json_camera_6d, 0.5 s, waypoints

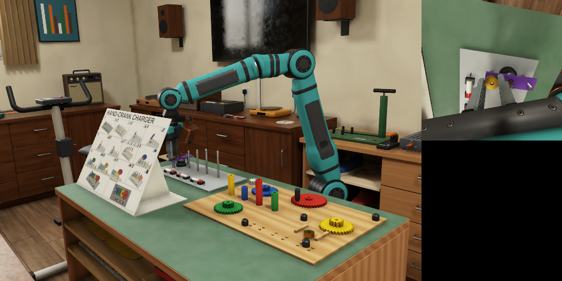R -152 56 1557, 4 98 22, 47 -21 86, 24. Camera 446, -4 -98 -22
{"arm": {"position": [-0.152, 0.056, 1.557], "rotation": [-0.880, -0.068, 0.470, 0.474, -0.209, 0.856], "gripper": 0.024}}

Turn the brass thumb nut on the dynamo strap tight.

{"arm": {"position": [-0.153, 0.057, 1.557], "rotation": [0.144, -0.221, 0.965, 0.988, -0.014, -0.151], "gripper": 0.000}}
